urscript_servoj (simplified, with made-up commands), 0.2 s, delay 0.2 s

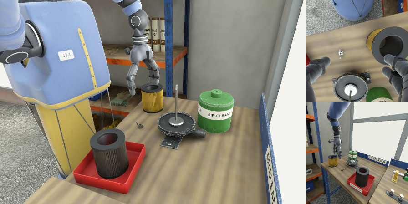R joints 127 11 -107 127 -61 23 117, 501 88 171, 1 -1 -100, 0 100 -1, 118, tips 0 -71 177, 15 70 178, -15 70 178. Torso joints 567. Base. Camera 1050 -496 505, -58 67 -46, 77 63 -5
servoj([2.2223, 0.1945, -1.8656, 2.2233, -1.0643, 0.4030, 2.0381])
rq_move(57)
set_thumb([0.000, -0.071, 0.177])
set_index([0.015, 0.070, 0.178])
set_middle([-0.015, 0.070, 0.178])
set_torso([0.567])
set_base([0.000, 0.000, 0.0000])

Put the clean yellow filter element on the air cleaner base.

servoj([2.1974, 0.0463, -1.8130, 2.1560, -1.0446, 0.3960, 2.1432])
rq_move(56)
set_base([0.000, 0.000, 0.0002])
